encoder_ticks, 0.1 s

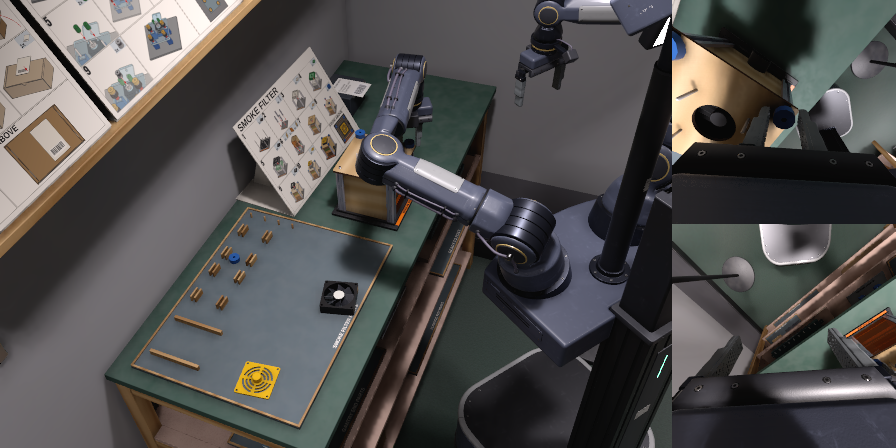R joints -23 10 10 99 -19 83 37, 362 -106 328, 0 0 -100, 0 100 0, 110. L joints 25 64 74 78 -75 96 -157, 546 147 174, 0 0 -100, -42 -91 0, 36. Torso joints 579. Base. Camera -674 1019 1345, 64 -33 -70, -52 -85 -7
1786,2162,2163,3177,1836,2989,2474,110,2336,2777,2892,2938,1198,3144,256,36,579,0,0,2048

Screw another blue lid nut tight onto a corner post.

1786,2162,2163,3177,1836,2989,2474,110,2338,2777,2894,2939,1200,3142,258,39,579,0,0,2048
